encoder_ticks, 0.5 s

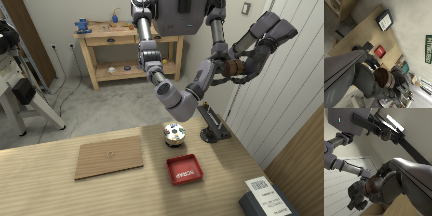R joints 56 3 44 128 -107 -109, 590 -27 350, 0 100 2, -58 -2 82, 50, tips 14 14 124, 23 78 125, 5 79 125, -12 43 55, -28 40 51. L joints 43 -8 103 49 -110 116, 591 19 349, 0 -100 0, -39 0 92, 68, tips 15 -5 124, 24 -88 125, 5 -88 126, -11 -40 66, -27 -38 59. Torso joints 657. Base. Camera 1016 -390 600, -73 22 -65, 28 96 2
2691,2085,2545,3504,834,807,50,14,14,124,23,78,125,5,79,125,-12,43,55,-28,40,51,2538,1955,3218,2611,791,3370,68,15,-5,124,24,-88,125,5,-88,126,-11,-40,66,-27,-38,59,657,0,0,2048

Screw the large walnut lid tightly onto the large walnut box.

2698,2076,2539,3488,828,789,35,18,46,116,22,61,122,5,62,120,-12,43,55,-27,39,52,2538,1955,3218,2610,791,3370,68,15,-5,124,24,-88,125,5,-88,126,-11,-40,66,-27,-38,59,657,0,0,2048
